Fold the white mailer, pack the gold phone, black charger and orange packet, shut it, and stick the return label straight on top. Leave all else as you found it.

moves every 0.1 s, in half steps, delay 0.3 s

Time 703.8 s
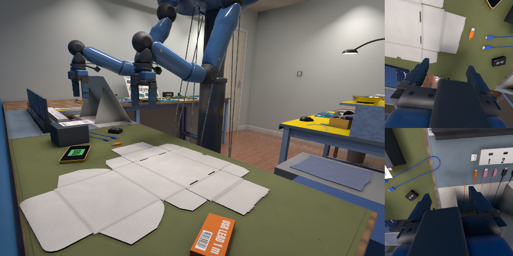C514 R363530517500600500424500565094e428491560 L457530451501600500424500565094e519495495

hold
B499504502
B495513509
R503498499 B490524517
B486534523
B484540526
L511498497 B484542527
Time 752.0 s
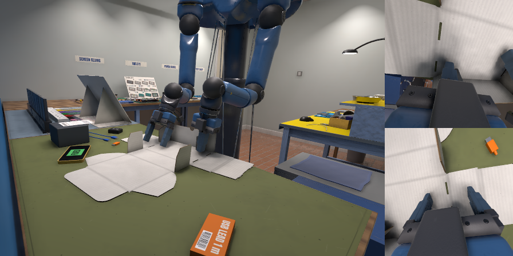C514 R467566452471588462420500561088e495519553 L515565431487599502421488560000e573515491

L501488423493500499500
L464488414494500498500
L442490411494500498500
L439494412493500499500
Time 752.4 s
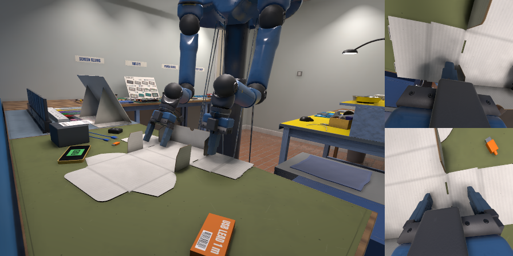C514 R467566452471588462420500561088e495519553 L520562414487599494421494560000e573513486

L439496414493500499500
L439496414493500499500
L441496419492498501500
L441496424492498503500
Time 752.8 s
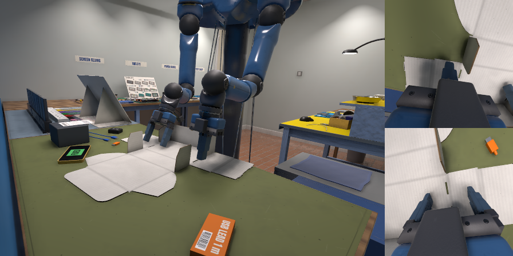C514 R467566452471588462420500561088e495519553 L510560398488599490421497561000e561502470

L437500460494500500500
L428504506499500499500
L442506526501500499500
L471504515
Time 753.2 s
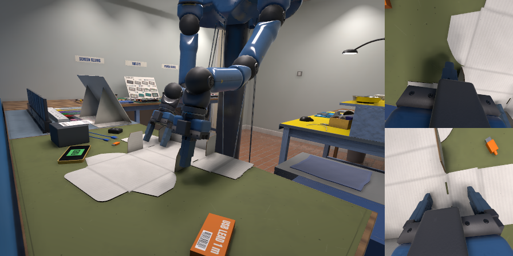C514 R467566452471588462420500561088e495519553 L497559384488598484420500560000e550484456

hold
hold
hold
hold
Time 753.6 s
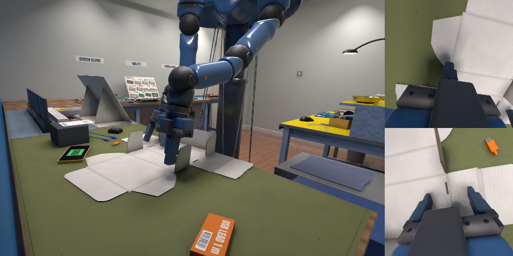C514 R467566452471588462420500561088e495519553 L490559388489598485420500560000e545480456

L507494507
L518484519
L523474526500500500500
L520466526499500501500
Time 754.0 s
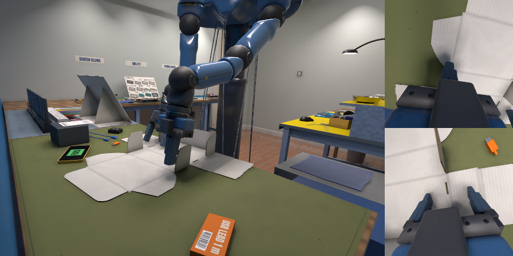C514 R467566452471588462420500561088e495519553 L490558389489598485420500560000e546483457

L523468531495500503500
L529474539492500506500
L536486547492500506500
R499532501 L539496550493500505500
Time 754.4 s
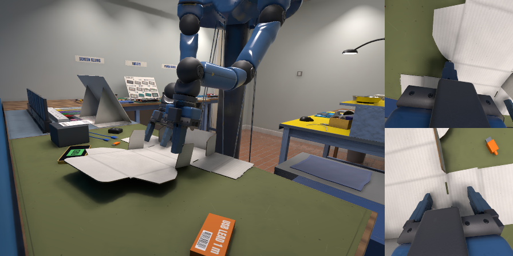C514 R467566452471588462420500560088e495519553 L495550394486597481420500560000e553496467

L540508551493500505500
L538518547495500506500
L534526543496500504500
R499528501497500503472 L529532536495500503500
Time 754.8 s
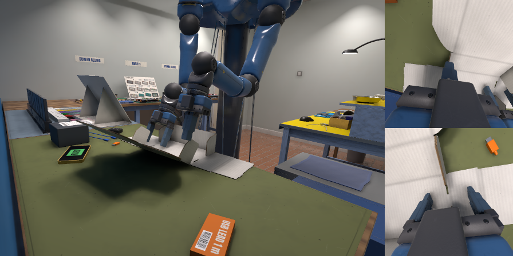C514 R467566452471588462420500560088e495519553 L502545404480594472420500560000e564508480

R499514499495500506500 L522536527
R497498495489500509460 L514536518
R495492490485500511460 L506530508
R495492490485500511460
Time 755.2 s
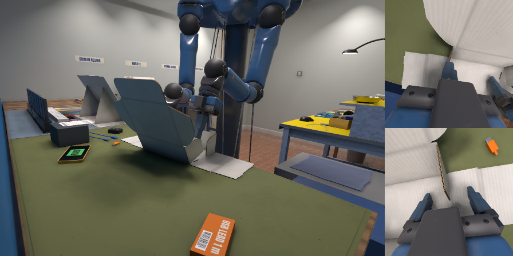C514 R467566452470587461420500560088e495519553 L509547413476592468420501560000e572514490

R495498493492500506473
hold
hold
hold
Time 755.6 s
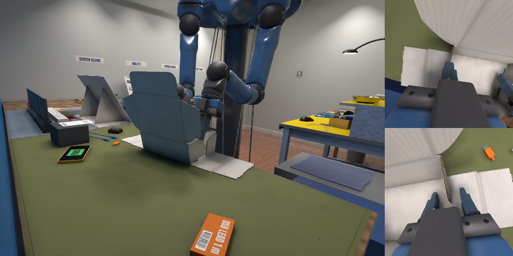C514 R466564451466582455420500560048e495520557 L511548415477592468420501560000e573515492

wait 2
L499520501
L505522507
L506524511
R499502499499500501500 L508524509
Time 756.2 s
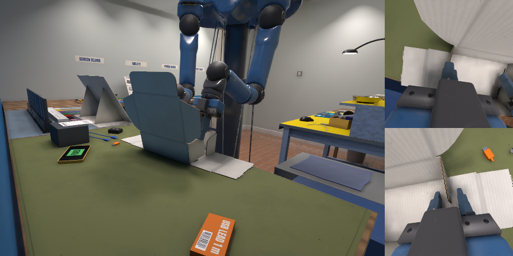C514 R466564451465582454420500560040e495519557 L511549415477592469420501560000e574515492

L503520505
hold
hold
hold
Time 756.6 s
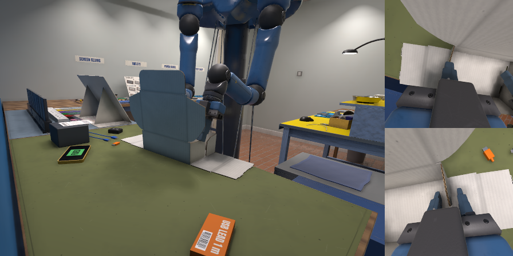C514 R466564451465582454420500560040e495519557 L513551417477592468420500560000e576516495

R500506497500500500485 L496510496
R499508499500500500460
L497510495
R499506499
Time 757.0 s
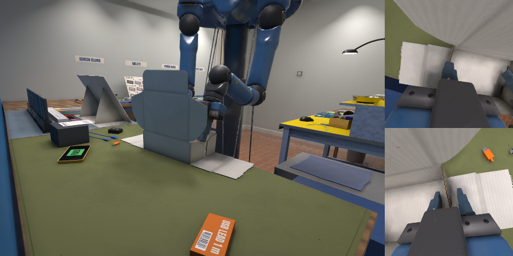C514 R466564451465582454420500560040e495519557 L513551417477592468420500560000e576516495

hold
L497512497
hold
L504508496503500500540
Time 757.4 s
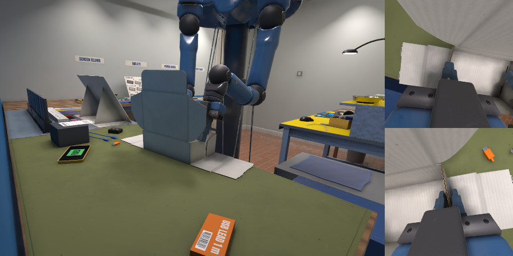C514 R466564451465582455420500560007e495519557 L512551417476592468420500560000e576516495

L533490489507500504500
L570470484510498506500
L591468476513496512500
R501506501 L598484474518496516500
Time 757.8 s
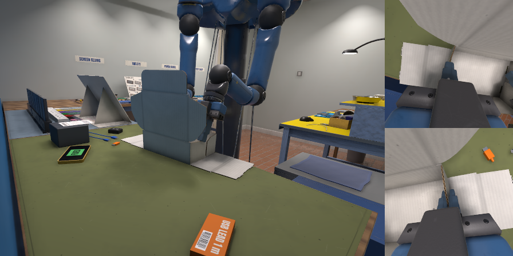C514 R466564451465582455420500560006e495519557 L515550416476592470420498560006e577516495

R516506509499496501500 L599496481519496517500
R532506518499490501500 L600504495519496517500
R538506520499486501500 L596516518519494517500
R535506515499484501500 L593528540521494516500
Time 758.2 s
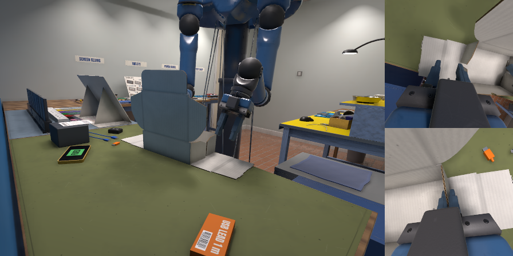C514 R467564451466582454420500559007e496520558 L536545412466592481420482557040e584517493

R532506509499482501500 L590534550521496516500
R527506508499482501500 L588536548519496517500
R517506505 L587536547519496517500
L588534548519496514500
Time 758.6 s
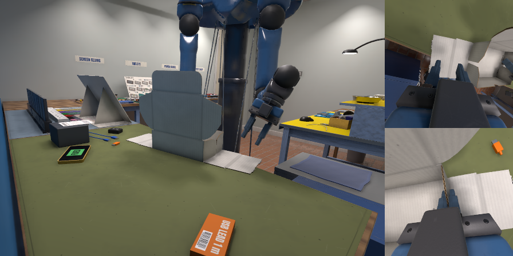C514 R475564454471582451413499550007e496520563 L557550419454589493422463550040e591519500

L589534547519494514500
L584532544519496514500
L550520528513498509500
L516508509
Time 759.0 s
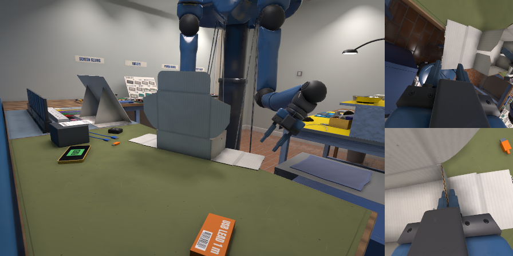C514 R477564455474582449411500546007e496520564 L577558429443582504426446540040e594519505

hold
hold
hold
hold
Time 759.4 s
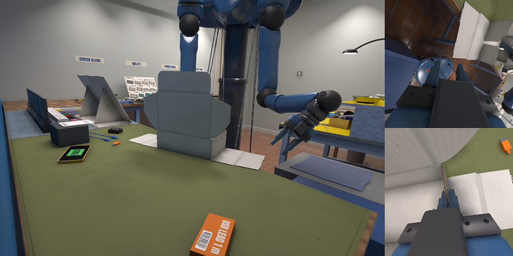C514 R477564455474582449411500546007e496520564 L583560433439579508428441536040e595519505

L503498500
hold
hold
hold
L498526496
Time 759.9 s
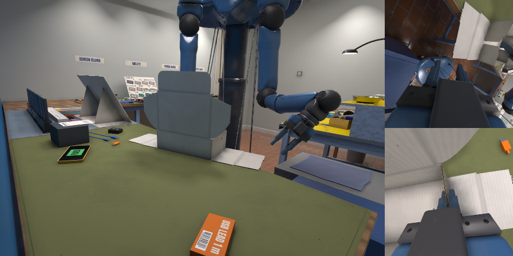C514 R477564455473582449411500546007e496520565 L583560433439579508428441536040e595519505

L499552492
L498568490500502500500
L495568488
L480544490
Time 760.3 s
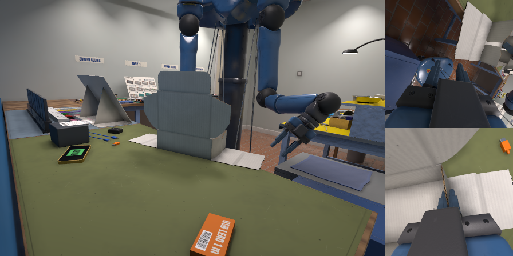C514 R477564455473582449411500546007e496520565 L583566432439579508428441536040e595519504

L467510495
R499506499500500500500 L469474502500500500500
L479448506500500503500
L475428510502500504500
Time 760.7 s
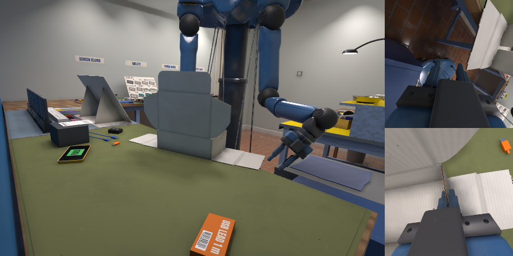C514 R477564455473582449411500546007e496520565 L578574430439579508428441537040e595519502

L461416514503500505500
L440414519502500507500
L423420520500498506500
L413436514499496507500
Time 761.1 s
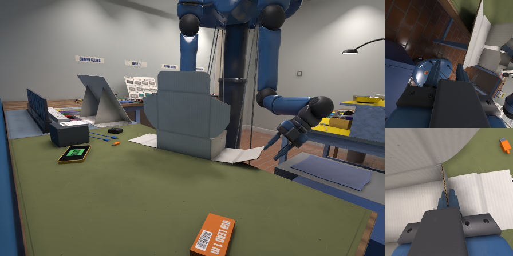C514 R477564455473582449411500546007e496520565 L574560432438578509429439536040e594519505

L406452507498496509500
L404472506496494510500
L404486506496494510500
L407498509
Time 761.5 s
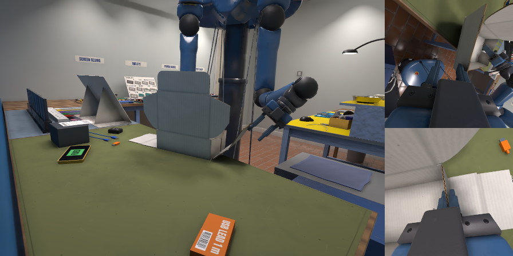C514 R477564455473582449411500546007e496520565 L556546435434575506431437535040e592520509

L413504508497498500500
L429512504495500490500
L446520501493502481500
L466530496486498477500
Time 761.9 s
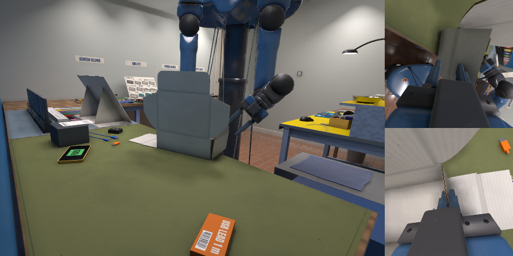C514 R477564455473582449411500547007e496520565 L536545437432573503432435535040e591520512

L483538495480496474500
L489540488476494473500
L486540477473494473500
L483538471472496475500
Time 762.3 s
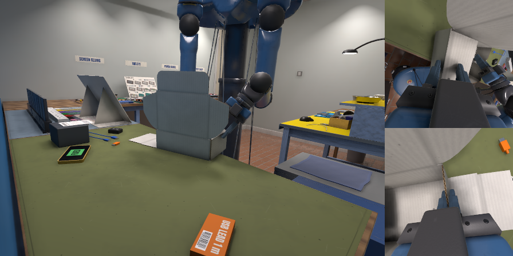C514 R477564455473582449412500547007e496520564 L528550437445583495422451540041e591520512

L484536470472496475500
L485534471470496474500
L488530474470496474494
L497524476473498473500
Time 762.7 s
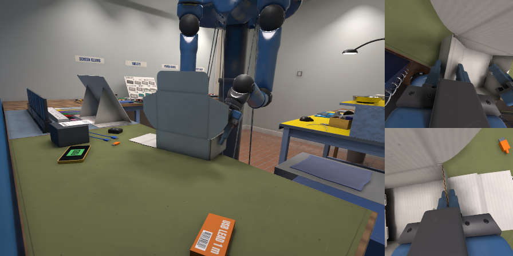C514 R477564455473582449412500547007e496520564 L525558432462589475414476545041e591520512

L504518477477500477478
L510508480484500485500
L513502482491498492490
L513504485492496491490
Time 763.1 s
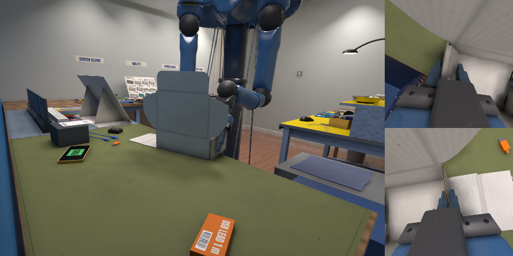C514 R477564455473582449412500547007e496520564 L523562428479588457411502546032e589520511

L508504488492496491490
L507504493494496492490
L505504491497496495490
L504506493498496496490
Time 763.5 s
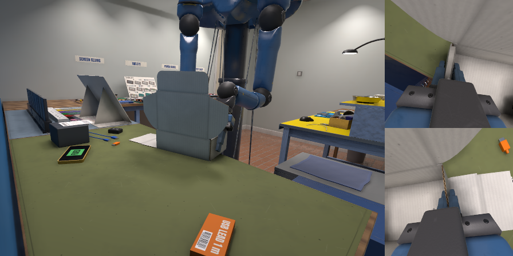C514 R477564455473582449412500547007e496520564 L525562426480587455412504547024e590520512

L502506494497496495491
L501504496497496495492
L501504496497496495492
hold
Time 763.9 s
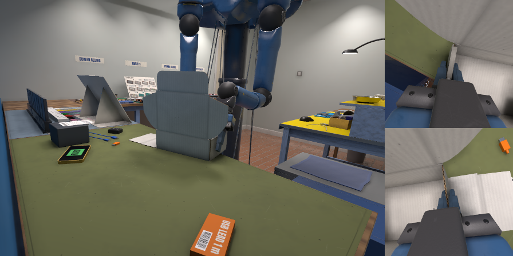C514 R477564455473582449412500547007e496520564 L525562426480587454412504547017e590520512

R503506500 L500506497498496496493
L500506497498496496493
L500506497498496496493
hold
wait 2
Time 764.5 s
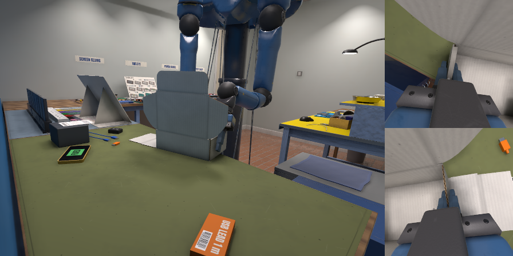C514 R477564455473582449412500547007e496520564 L525562426480586454412505548015e590520512

hold
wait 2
R503506500500496500523 L500512497501494501508
L500520497505494507500
R500512497499496501500 L500524497505496507508
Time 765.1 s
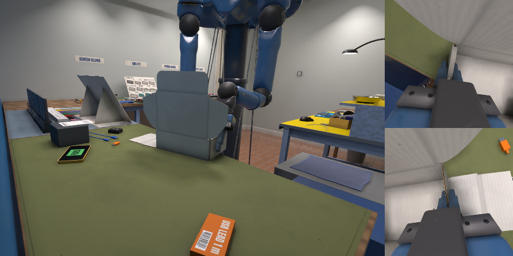C514 R477564455473582449412500547007e496520564 L525562426479586454412505548014e590520512

R497516492497498503500 L503530497
R495516493497500503500 L504530498
L504530498
L504532498
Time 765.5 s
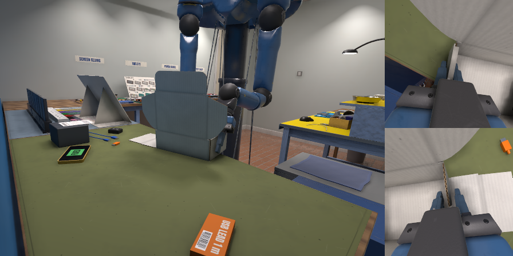C514 R477565454473582449411500546030e496520564 L525564426476586455412500547016e590520512

L504534496
L504536496
L504536496
hold
